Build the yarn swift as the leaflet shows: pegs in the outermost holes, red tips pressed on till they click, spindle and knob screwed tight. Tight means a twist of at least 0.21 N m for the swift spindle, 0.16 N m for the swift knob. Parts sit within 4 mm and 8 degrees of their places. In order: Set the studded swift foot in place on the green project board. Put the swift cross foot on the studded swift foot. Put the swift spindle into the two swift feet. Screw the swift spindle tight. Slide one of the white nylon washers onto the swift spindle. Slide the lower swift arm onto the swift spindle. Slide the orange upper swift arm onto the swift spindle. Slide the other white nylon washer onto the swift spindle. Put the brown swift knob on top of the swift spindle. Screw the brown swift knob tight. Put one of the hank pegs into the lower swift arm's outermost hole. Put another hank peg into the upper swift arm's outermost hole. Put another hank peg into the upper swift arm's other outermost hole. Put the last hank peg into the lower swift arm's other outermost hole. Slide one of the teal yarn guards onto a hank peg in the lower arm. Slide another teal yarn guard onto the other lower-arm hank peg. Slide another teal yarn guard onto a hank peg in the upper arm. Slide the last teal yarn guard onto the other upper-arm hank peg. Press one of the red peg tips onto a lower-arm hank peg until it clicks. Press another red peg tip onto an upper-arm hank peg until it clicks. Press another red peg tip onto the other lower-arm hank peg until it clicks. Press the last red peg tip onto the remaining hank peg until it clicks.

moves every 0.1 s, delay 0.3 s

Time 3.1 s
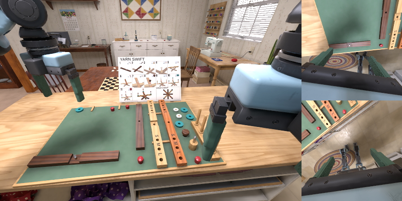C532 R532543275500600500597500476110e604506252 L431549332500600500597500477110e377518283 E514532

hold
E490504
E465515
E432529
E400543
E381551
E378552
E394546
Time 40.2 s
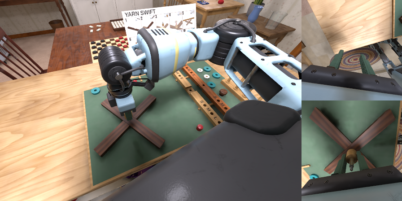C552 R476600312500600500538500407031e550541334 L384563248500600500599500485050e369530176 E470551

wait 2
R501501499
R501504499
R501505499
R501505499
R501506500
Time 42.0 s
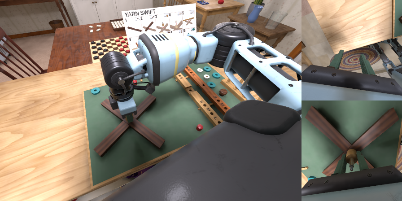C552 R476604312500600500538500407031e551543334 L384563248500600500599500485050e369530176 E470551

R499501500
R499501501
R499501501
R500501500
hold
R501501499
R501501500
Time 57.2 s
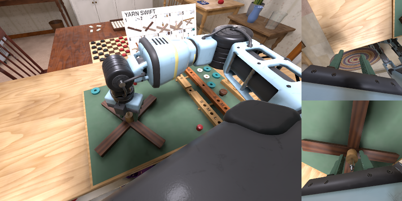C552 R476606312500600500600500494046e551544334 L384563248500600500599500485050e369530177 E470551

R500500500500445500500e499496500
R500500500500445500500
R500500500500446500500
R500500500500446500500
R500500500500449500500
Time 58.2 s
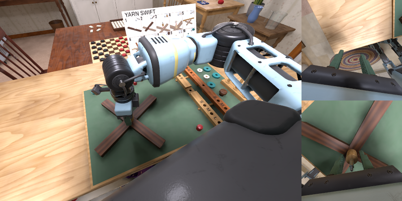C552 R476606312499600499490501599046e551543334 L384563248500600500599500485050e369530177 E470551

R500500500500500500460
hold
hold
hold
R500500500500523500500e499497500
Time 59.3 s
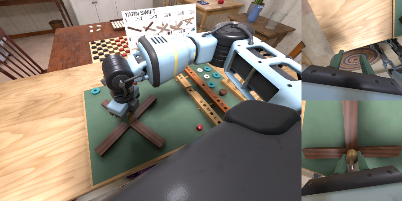C552 R476606312500600500560500580030e550543334 L384563248500600500599500485050e369530177 E470551

R500503500500555501500
R500503500500554501500e501502500
R499503500500554500500
R499503500500554500500
R499503500500555501500
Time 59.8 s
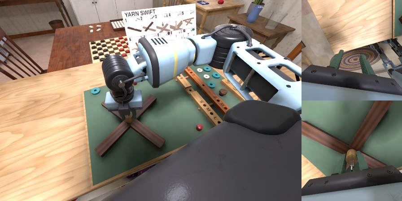C552 R476606312500600500599500489031e550544334 L384563248500600500599500485050e369530177 E470551

R499503500500555501500e501502500
R499503500500554501500
R499503500500554501500
R499503500500555501500
R499503500500555501500
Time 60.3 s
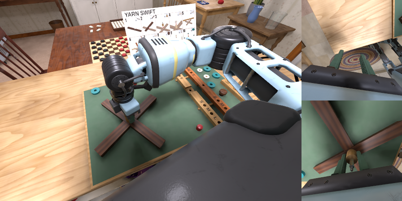C552 R476606312500600500542500409030e550545334 L384563248500600500599500485050e369530177 E470551

R499503500500554500500e500502500
R499503500500554500500
R499503500500554500500
R499503501500554500500
R499503501500555500500
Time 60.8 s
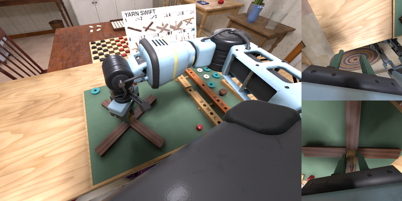C552 R476606312500600499444499417030e551547334 L384563248500600500599500485050e369530177 E470551

R499503501500555500500e500502500
R499503501500555500500
R500503501501555500500
R500503501500551500515
R500503501500531500500
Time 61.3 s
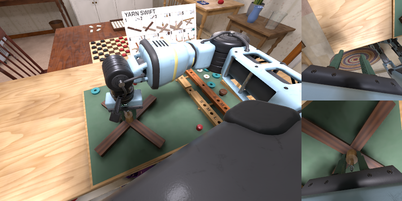C552 R476606312500600499400500506030e551549334 L384563248500600500599500485050e369530177 E470551

R500502501500511500500
hold
hold
hold
R500500500500477500500
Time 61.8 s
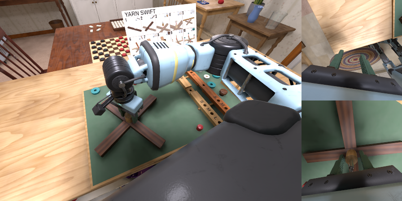C552 R476606312500600499415500552045e551550334 L384563248500600500599500485050e369530177 E470551

R500499500500454500500e498494500
R500499500500446500500
R500499500500446500500
R500499499500446500500
R500499500500445500500e501494501
R500500500500445500500
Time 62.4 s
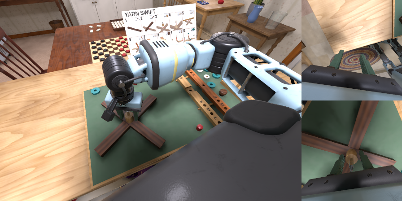C552 R476606312500600499400500490045e551549334 L384563248500600500599500485050e369530177 E470551

R500500500500446500500
R500500500500446500500
R500500500500446500500
R500500500500446500500e500495500
R500500500500445500500
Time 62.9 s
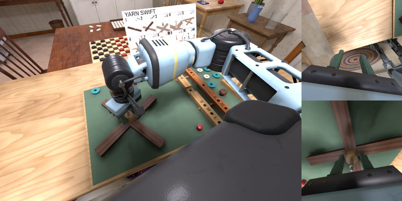C552 R476606312500600500457500410045e551547334 L384563248500600500599500485050e369530177 E470551

R500500500500445500500
R500500500500446500500
R499499500500446500500
R499500500500446500500e501495501
R500500500500446500500
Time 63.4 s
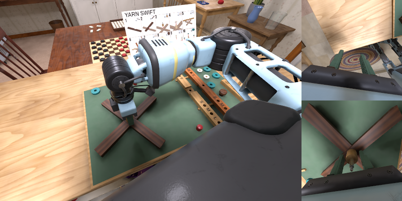C552 R476606312500600500556500417045e551546334 L384563248500600500599500485050e369530177 E470551

R501500500500446500500
R500500500500445500500
R500500500500445499500
R500500500500446499500e499496500
R500500500500446500500
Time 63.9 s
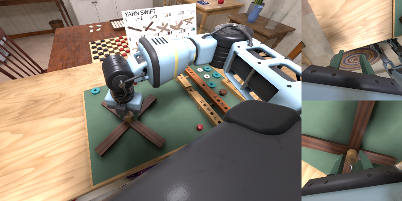C552 R476606312499600500600501505045e551544334 L385563248500600500599500485050e369530176 E470551

R500500500500446500500
R500500500500446500500
R500500500500446500500e499496500
R500500500500449500500
R500500500500468500500
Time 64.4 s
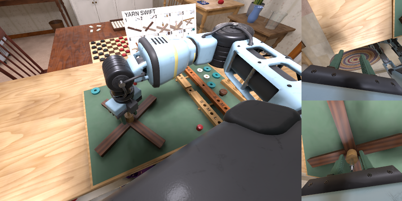C552 R476606312500600500548500588045e551544334 L384563248500600500599500485050e369530177 E470551

R500500500500489500500
hold
R500500500500500500460
R500500500500500500460
R500500500500500500460
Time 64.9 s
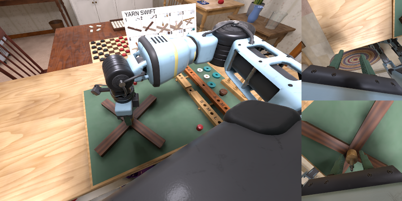C552 R476606312499600499490501600045e551542334 L384563248500600500599500485050e369530176 E470551

R500500500500500500469
hold
hold
R500501500500523500500
R500501500500546500500
R500502500500554500500
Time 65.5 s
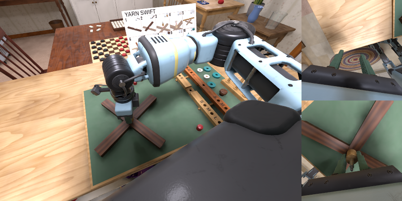C552 R476606312499600499490501599031e551542334 L384563248500600500599500485050e369530177 E470551

R500502500500554500500e500499500
R500503500500555500500
R500503500500552500500
R500503500500539500500
R500503500500526500500
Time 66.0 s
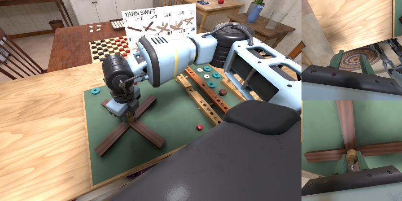C552 R476606312500600500568500573031e550543334 L384563248500600500599500485050e369530177 E470551

R500503500500520500500
R500503500500518500500
R500503500500518500500
R500503499500520500500
R500503499500533500500
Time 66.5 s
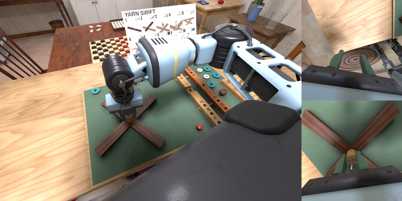C552 R476606312500600500598500521031e551544334 L384563248500600500599500485050e369530177 E470551

R500503500499547500500e500501500
R499503500499553500500
R499503500500552500500
R499503500500539500500
R499503500500525500500
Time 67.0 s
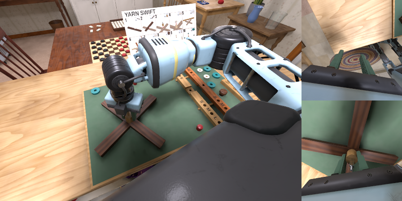C552 R476606312500600500591500459031e551545334 L384563248500600500599500485050e369530177 E470551

R499503500500519500500
R499503500500518501500
R499503500500518501500
R499503500500521500500
R499503500500533500500e500500500
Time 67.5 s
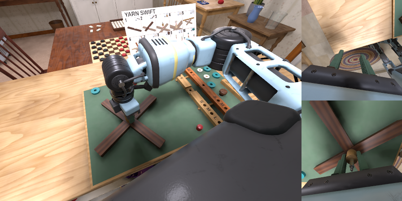C552 R476606312500600500552500415031e551546334 L384563248500600500599500485050e369530177 E470551

R499503500500544500500
R499503500500538500500
R499503500500526500500
R499503500500519500500
R499503500500518500500
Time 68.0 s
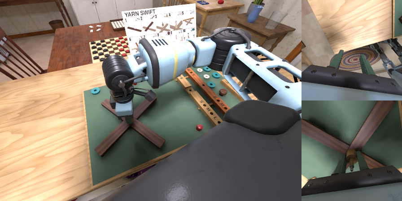C552 R476606312500600499496499400031e551547334 L384563248500600500599500485050e368530177 E470551

R499503500500518500500
R499503500500520500500
R499503500500533500500
R499503500500544500500e500501500
R499503501500538500500
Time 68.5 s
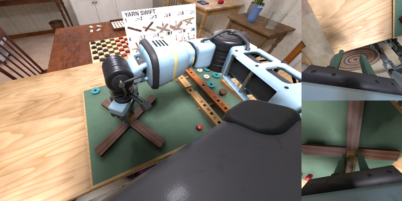C552 R476606312500600499460500409031e551548334 L384563248500600500599500485050e369530177 E470551

R499503501500526500500
R499503501500519500500
R499503501500518500500
R499503501500518500500
R499503501501521500500
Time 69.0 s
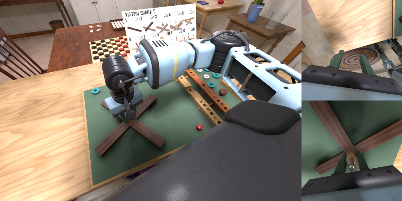C552 R476606312500600499414500449031e551548334 L384563248500600500599500485050e369530177 E470551

R499503501501533500500
R500503501500546500500
R500503501500553500500e501503500
R500503501500551500515
R500503501500532500500
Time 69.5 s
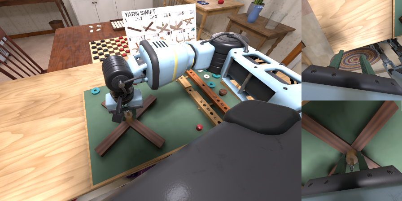C552 R476606312500600499400500496031e551550334 L384563248500600500599500485050e369530177 E470551

hold
R499500500500502500500
R500500499
hold
hold
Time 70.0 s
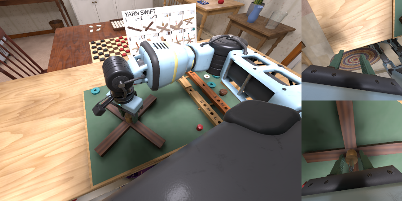C552 R476607312500600499415500552046e551551334 L385563248500600500599500485050e369530176 E470551

hold
R500500500500477500500
R500499500500454500500
R500499500500446500500e501493501
R500499500500446500500
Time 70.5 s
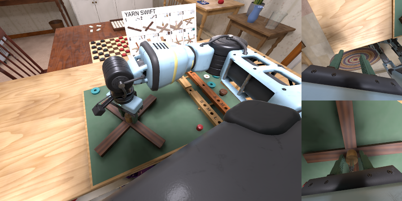C552 R476607312500600499408500540046e551551334 L384563248500600500599500485050e369530177 E470551

R500498501500446500500
R500499500500445500500
R500500500500445500500
R500500500500446500500e499495500
R499500500500446500500
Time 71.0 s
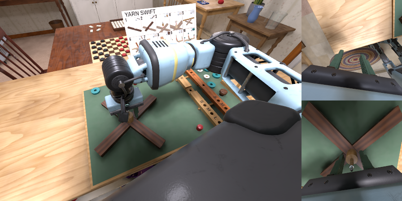C552 R476606312500600500418500442046e551548334 L384563248500600500599500485050e369530177 E470551

R499500500500446500500
R500500500500446500500
R500500500500445500500e502495501
R501500500499445500500
R500500500499446500500
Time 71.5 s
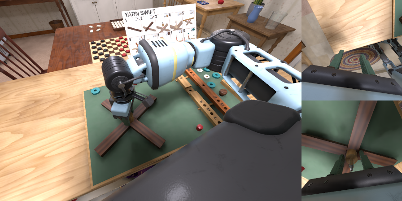C552 R476606312500600500507500400046e551547334 L384563248500600500599500485050e369530176 E470551

R499499500500446500500
R500500500500446500500
R500500500500445500500e500495500
R500500500500445500500
R500500500500446500500
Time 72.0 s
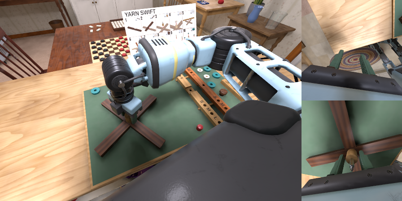C552 R476606312500600499589500455046e551546334 L384563248500600500599500485050e369530176 E470551

R501501500500446500500
R500500500500446500500
R500500500500446500500e499495500
R500500500500446500500
R500500500500445500500
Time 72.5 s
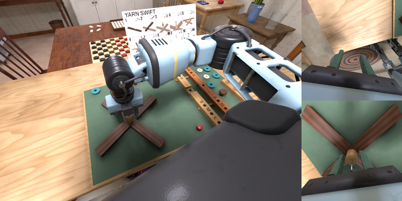C552 R476607312500600499585501553046e551545334 L384563248500600500599500485050e369530177 E470551

R500500500500445500500
R500500500500449500500
R500500500500469500500
R500500500500489500500
hold
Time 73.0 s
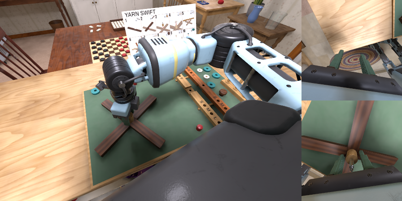C552 R476607312500600499500501600046e551544334 L384563248500600500599500485050e369530177 E470551

R500500500501500500460
R500500500501501500460
R500500500500501500464
hold
hold
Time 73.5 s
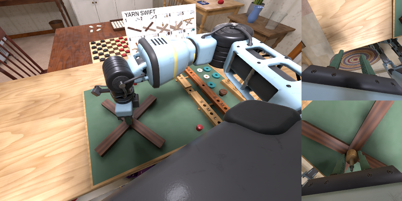C552 R476607312500600500490500600031e550544334 L384563248500600500599500485050e369530176 E470551

hold
R500500500500523500500e499498500
R500501500500545500500
R500501500500553500500
R500502500500554500500
R500502500500555500500e500501500
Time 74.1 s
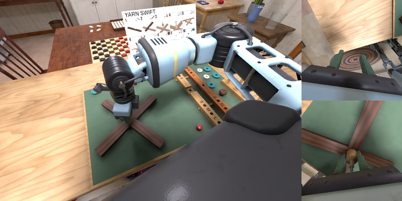C552 R476607312500600500524500597030e550543334 L384563248500600500599500485050e369530177 E470551

R500502500500555500500
R500503500500554500500
R500503500500554501500
R500503500500554501500e501502500
R500503500500554500500
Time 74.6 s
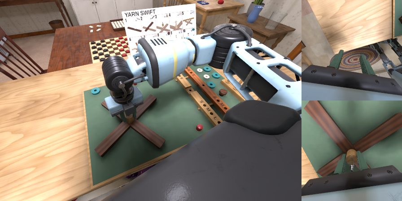C552 R476607312500600500595500530030e550545334 L384563248500600500599500485050e369530177 E470551

R500503500500554500500
R500503500500555501500
R500503500500555500500
R499503500500554500500e500502500
R499503500500554501500
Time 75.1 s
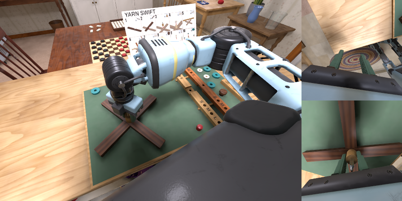C552 R476607312500600500575500434030e551546334 L384563248500600500599500485050e369530177 E470551

R499503500500554500500
R499503500500554500500
R500503500500555500500
R500503500500555500500e501502500
R499503500500554500500
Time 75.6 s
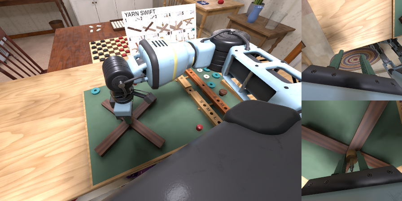C552 R476607312500600499482499402030e551548334 L384563248500600500599500485050e368530177 E470551

R499503500500554500500
R500503500500555500500
R500503500500555500500
R500503500500554500500
R500503501500554500500e501502500
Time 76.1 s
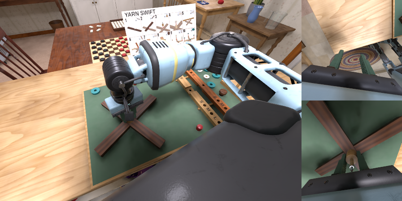C552 R476607312500600499406500465030e551550334 L384563248500600500599500485050e369530177 E470551

R500503501500551500516
R500503500500532500500
hold
hold
hold
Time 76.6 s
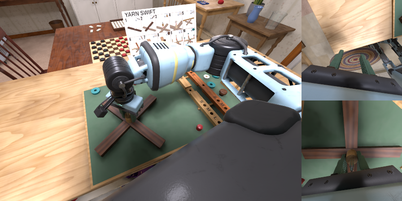C552 R476607312500600499414500550046e551551334 L384563248500600500599500485050e369530177 E470551

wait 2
R500499501500479500500
R500499500500457500500
R500499500500449500500
R500499500500449500500
R500499500500449500500e500492501
